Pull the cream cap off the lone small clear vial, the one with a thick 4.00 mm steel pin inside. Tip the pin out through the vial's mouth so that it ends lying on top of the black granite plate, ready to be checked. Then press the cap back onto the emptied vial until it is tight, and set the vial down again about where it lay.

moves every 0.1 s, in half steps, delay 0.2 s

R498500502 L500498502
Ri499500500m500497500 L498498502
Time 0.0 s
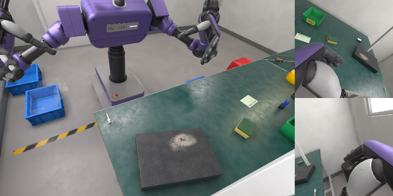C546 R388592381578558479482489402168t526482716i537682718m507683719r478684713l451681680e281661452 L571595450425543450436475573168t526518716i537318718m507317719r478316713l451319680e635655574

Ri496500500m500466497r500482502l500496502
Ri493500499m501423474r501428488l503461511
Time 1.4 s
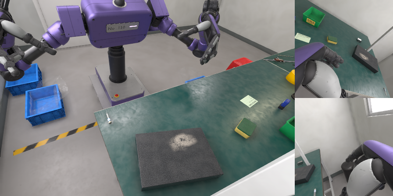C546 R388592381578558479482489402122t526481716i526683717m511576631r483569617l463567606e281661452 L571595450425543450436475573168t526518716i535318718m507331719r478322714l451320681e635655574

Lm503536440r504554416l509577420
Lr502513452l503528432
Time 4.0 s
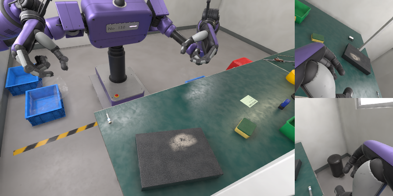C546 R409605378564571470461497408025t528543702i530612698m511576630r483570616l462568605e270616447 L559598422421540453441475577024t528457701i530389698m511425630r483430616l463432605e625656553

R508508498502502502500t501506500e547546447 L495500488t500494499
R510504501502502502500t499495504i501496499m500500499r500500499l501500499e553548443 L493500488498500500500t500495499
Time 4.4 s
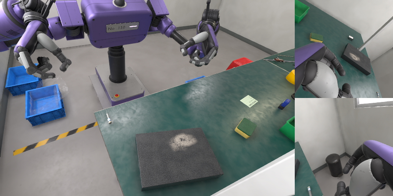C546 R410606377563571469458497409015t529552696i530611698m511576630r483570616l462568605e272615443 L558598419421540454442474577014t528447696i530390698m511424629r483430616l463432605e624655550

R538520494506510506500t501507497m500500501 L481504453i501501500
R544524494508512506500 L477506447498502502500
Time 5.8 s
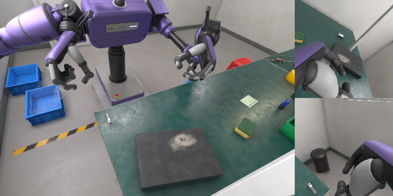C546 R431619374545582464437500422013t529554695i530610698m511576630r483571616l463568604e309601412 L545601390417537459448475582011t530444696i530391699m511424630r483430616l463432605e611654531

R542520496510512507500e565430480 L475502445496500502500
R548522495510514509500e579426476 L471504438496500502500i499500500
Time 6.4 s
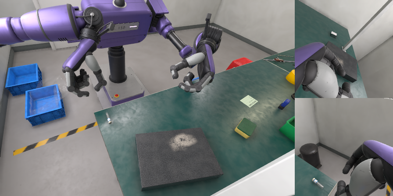C546 R445628372532588465425501433013t529554695i530610698m511576630r483571616l463568604e328579407 L537602371414535463453475585011t530444696i530391698m511424630r483430616l463432605e602650519

R546524497508512508500e591476491 L477504441496494502500e470486470
R532514498504506504500e560492493 L484502461
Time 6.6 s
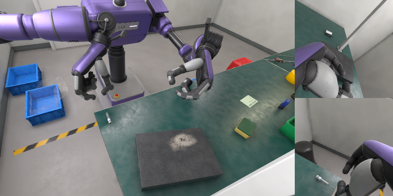C546 R452632371525591467420501440013t529554695i530610698m511576630r483571616l463568604e341571405 L532603361413534465456475586011t530444696i530391698m511424630r483430616l463432605e598645514

R516506501502502500500e532500496 L491498481
L494494496498494500500
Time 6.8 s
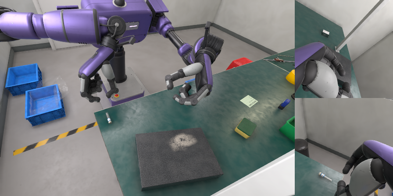C546 R456635371520593468417499444013t529554695i530610698m511576630r483571616l463568604e352566405 L530604355412533466457475587011t530444696i530391698m511424630r483430616l463432605e595642511

R500498504500498498500
hold
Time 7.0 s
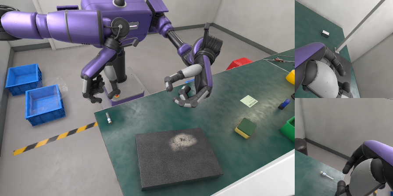C546 R458635371520593468416499446013t529554695i530610698m511576630r483571616l463568604e355565405 L529604353413533464455476586011t530444696i530391698m511424630r483430616l463432605e594642510

hold
hold
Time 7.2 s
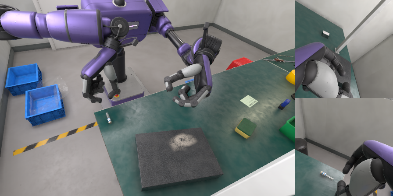C546 R458635371520593469416499445013t529554695i530610698m511576630r483571616l463568604e355565405 L529604353413533463454476586011t530444696i530391698m511424630r483430616l463432605e594642510

L498494502
R500494504 L498494504i501500500
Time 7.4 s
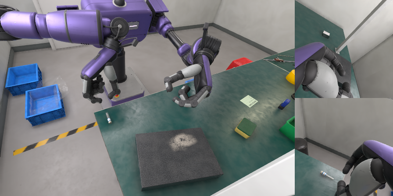C546 R458635371520593469417500445013t529554695i530610698m511576630r483571616l463568604e355565404 L529604353413533463454476585011t530444696i530391698m511424630r483430616l463432605e594642510

L498494504m499500501
hold
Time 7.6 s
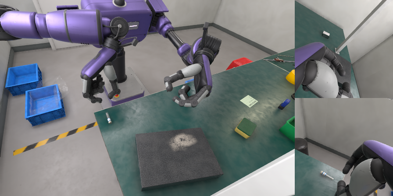C546 R458635371520593469417500445013t529554695i530610698m511576630r483571616l463568604e355565405 L529604353413533463454476585011t530444696i530391698m511424630r483430616l463432605e594642510

R498498504
hold
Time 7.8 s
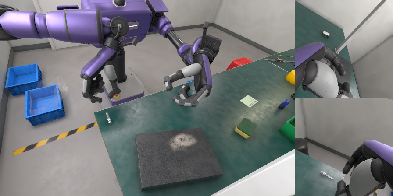C546 R458635371521593469417500445013t529554695i530610698m511576630r483571616l463568604e355565405 L529603353413533462454476585011t530444696i531391698m510424630r483430616l463432605e594642510

hold
R502504494e512506497 Li499500500
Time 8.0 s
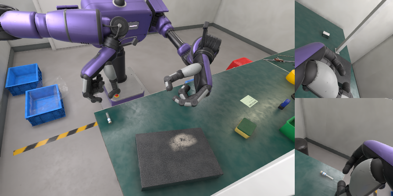C546 R458635371520593469417500445013t529554695i530610698m511576630r483571616l463568604e355565405 L529603353413533463454476585011t530444696i531391698m510424630r483430616l463432605e594642510

R505512482e514494501
R508524468e518482505
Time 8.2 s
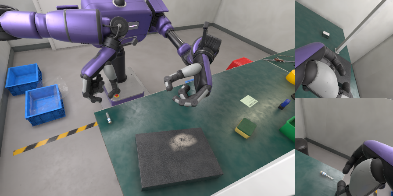C546 R458635371521593469417500445013t529554695i530610698m511576630r483571616l463568604e354565405 L529603353413533463454476585011t530444696i531391698m510424630r483430616l463432605e594642510

R510528459500502500500e524472507
R508532458e528478506
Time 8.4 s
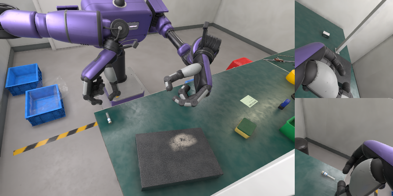C546 R459637368520593469417500445013t529554695i530610698m511576630r483571616l463568604e355564405 L529604353413533463454476585011t530444696i531391698m510424630r483430616l463432605e594642510

R508532462e526484503
R503530474e522502497
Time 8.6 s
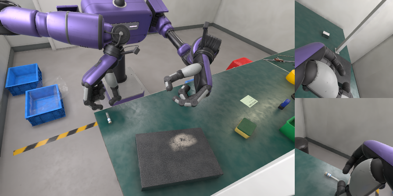C546 R460641363520593469416500445013t529554695i530610698m511576630r483571616l463568604e356560406 L529603353413533463454476585011t530444696i531391698m510424630r483430616l463432605e594642509

R501524486e518514493
R500522498 Li500501500
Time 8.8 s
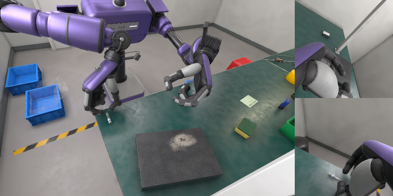C546 R461645359520593469416500446013t529554695i530610698m511576630r483571616l463568604e358557407 L529603353413533463454476585011t530444696i531391698m510424630r483430616l463432605e594642510

R500522502
R500516502
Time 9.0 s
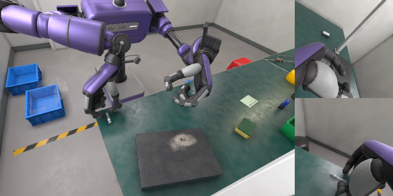C546 R461648358520593469416500446013t529554695i530610698m511576630r483571616l463568604e359557407 L529603353413533463454476585011t530444696i531391698m510424630r483430616l463432605e594642510

R500508502
R500504502
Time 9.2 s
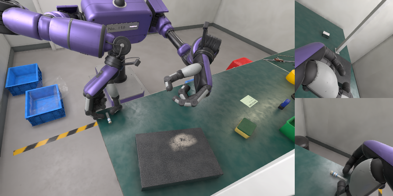C546 R461651358520593469416500446013t529554695i530610698m511576630r483571616l463568604e359559407 L529603353413533463454476585011t530444696i531391698m510424630r483430616l463432605e594642509

Li501500500m499500500
hold
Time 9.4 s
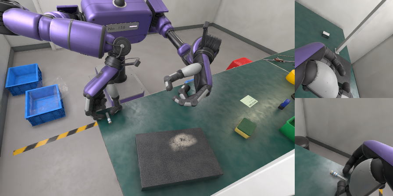C546 R461651358520593468416499446013t529554695i530610698m511576630r483571616l463568604e359559406 L529603353413533463454476585011t530444696i531391698m510424630r483430616l463432605e594642509

Ri500499500m500500499r500500499l500500499
Rt500503499i500495499m500500496r500500496l500501497
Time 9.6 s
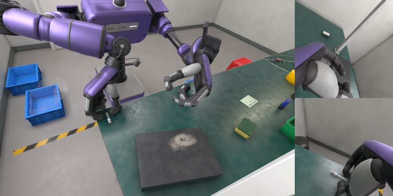C546 R461651358520593468416499446012t530554695i530610697m511576630r483571616l463568604e359559406 L529603353413533463454476585011t530444696i532391698m509424630r483430616l463432605e594642510

Rt501509497i502490496m500499494r500500495l501500495
Rt501515495i502485494m500499494r500500495l501501496
Rt501513496i502487495m500500494r500500495l501501496
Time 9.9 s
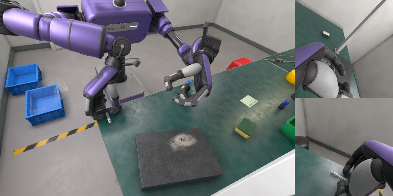C546 R461651358520593468416499446011t530555695i530608697m511576628r483571614l463569603e359559406 L529603353413533463454476585011t530444696i532391698m509424630r483430616l463432605e594642510

Rt500509498i501491498m500500494r500501495l501501496
Rt500504500i500496500m500500495r500501495l501501496
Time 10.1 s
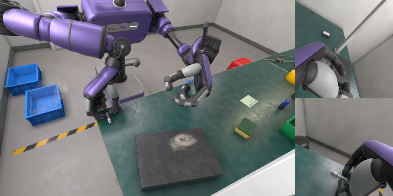C546 R461651358520593469416500446000t530564692i532599693m511575624r483570611l463569600e359559406 L529603353413533463454476585011t530444696i532391698m509424630r483430616l463432605e594642509

Rt500502500i500499501m500500495r499501495l500501496
Ri500498500m500500495r499501495l500501496
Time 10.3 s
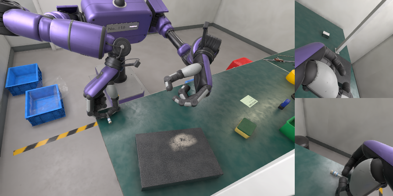C546 R461651358520593469416500446000t530566692i532597693m511575620r483571608l463570597e359559406 L529603353413533463454476585011t530444696i532391698m509424630r483430616l463432605e594642509

Rt500504499i500496499m500501495r499501495l500501496
Rt500505498i501494498m500502497l500501496
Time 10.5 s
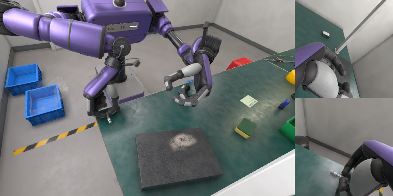C546 R461651358520593469416500446000t530566693i532597694m511575616r483571605l463571594e359559406 L529603353413533463454476585011t530444696i532391698m509424630r483430616l463432605e594642509

Rt500507497i501493497m500502498r500502497l500501497
Rt501509496i502492496m500503498
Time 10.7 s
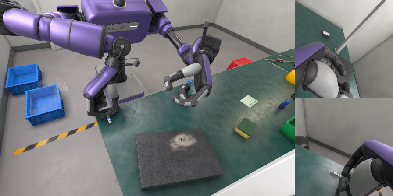C546 R461651358520593469416500446000t530566693i532597695m511575613r483571601l462572592e359559406 L529603353413533463454476585011t530444696i532391698m509424630r483430616l463432605e594642509

Rt501510496i502491496r500503499
R500498502t501513496i502488495r499503499
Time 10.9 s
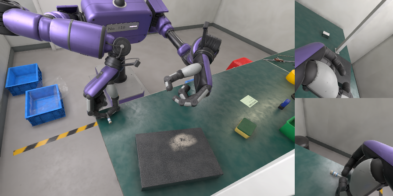C546 R461651358520593469416500446000t530566693i532597695m511577611r483572599l462572589e359559406 L529603353413533463454476585011t530444696i532391698m509424630r483430616l463432605e594642509

R500494502
R502484500i502487495
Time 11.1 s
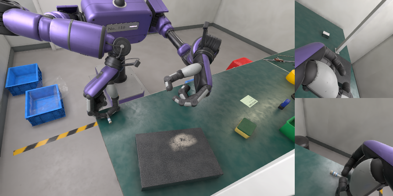C546 R461651358520593469416500446000t530566693i532596695m511579610r483574598l462573589e359559406 L529603353413533463454476585011t530444696i532391698m509424630r483430616l463432605e594642509

R502474498t501512496i502488495l500501500
R506460496500498498500t501507497i502492497m500500499r500501498
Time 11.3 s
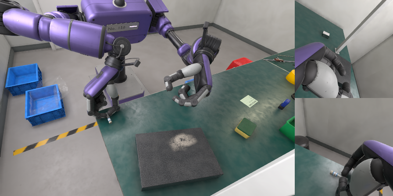C546 R461651358520593469416500446000t530567694i532597696m511579610r482575598l461573589e359559406 L529603353413533463454476585011t530444696i532391698m509424630r483430616l463432605e594642509

R510452493498496498500t501504498i501495498e512490503
R513452489496488498500r500500499e502490504
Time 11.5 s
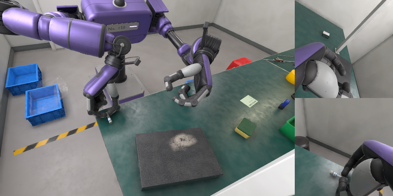C546 R461648358520593469416500445000t530567695i532596696m511579610r482575598l461573589e359558407 L529603353413533463454476585011t530444696i532391698m509424630r483430616l463432605e594642509

R515454487496480496500e490496503
R515464485494474494500t501506498i501495497m500500501e472506500 L496500502i499500500
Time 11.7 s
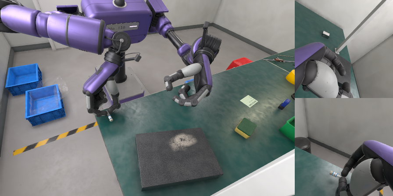C546 R463643357521593469417500444000t530567695i532596697m511579609r482576597l461574588e359556408 L529603353413533463454476585011t530444696i532391698m509424630r483430616l463432605e594642510

R515470483492468492500t501508497i501493496e458514500 L490498499
R517472483491464489500t501509497i502491496e448522499 L484500499
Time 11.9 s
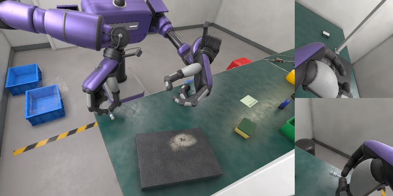C546 R465639355524592469421500439000t530566695i532596697m511579609r482576597l461574588e356554409 L529603353413533463454476585011t530444696i532391698m509424630r483430616l463432605e594642510

R515474481491464489500t501511496i502490495e440524501 L478504495
R515474483491462489500t501512495i502488494 L474504493
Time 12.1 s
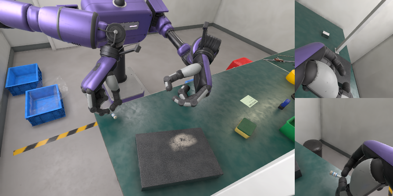C546 R467636353529591471429500430000t530567695i532596696m511579609r482576597l461574588e351554409 L529603353413533463454476586011t530444696i532391698m509424630r483430616l463432605e594642509

R517472483491462489500t501514494i502486493 L470504494
R517474483491464487500 L470506494
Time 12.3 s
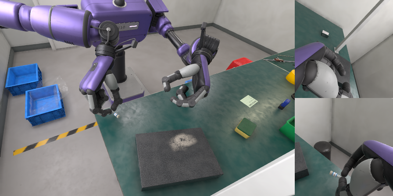C546 R469633351536589473439500421000t530567695i532596697m511579610r482576597l461574588e344556410 L526604352413533463454476585011t530444696i532391698m509424630r483430616l463432605e593642509

R517476481493464488500t502515494i503485492 L470506492
R515478479493464488500e446538503 L468506492
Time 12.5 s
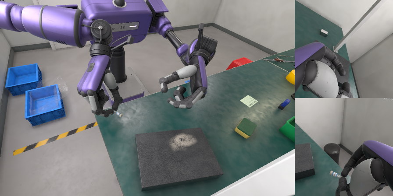C546 R472630349541588476451499413000t530567695i532596697m511579610r482576597l461574588e337558411 L523605351413533463454476586011t530444696i532391698m509424630r483430616l463432605e591643508

R515474479491462485500 L468504492
R515472481491462485500 L470504494
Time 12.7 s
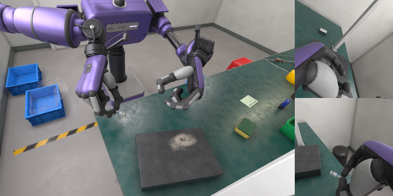C546 R474628347547586480464498407000t530567695i532596697m511579610r482576597l461574588e331561412 L520606350413533463454476585011t530444696i532391698m509424630r483430616l463432605e589643507

R515474479491464487500 L470508492
R517476479491464487500 L468508492
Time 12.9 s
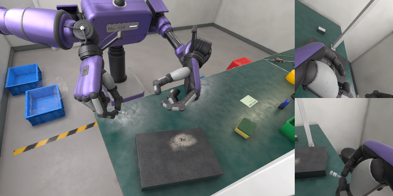C546 R477625345552584486478497403000t530567695i532596697m511579610r482576597l461574588e325564413 L517606349413533463454476586011t530444696i532391698m509424630r483430616l463432605e587643506

R517476479491466485500e484532497 L470506494i501500500m499500500
R515476481491470485500 L474504495
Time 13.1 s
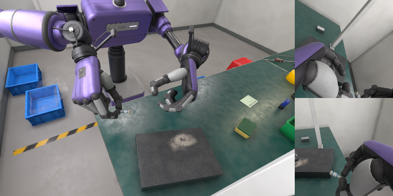C546 R479623343556583492492495400000t530567695i532596697m511579610r482576597l461574588e320567413 L514608348413533463454476586011t530444696i532391698m509424630r483430616l463432605e586644505

R511476485493476488500 L478504495m500499500
R507484488495484490500 L482502497i499500500m501500500
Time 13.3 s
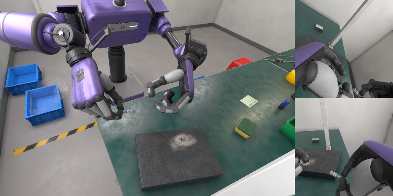C546 R482621341559581498506493400000t530567695i532596697m511579610r482576597l461574588e317570414 L511608347413533463454476586011t530444696i532391698m509424630r483430616l463432605e584644504

R504490492494490492500 L488500499
L496498502
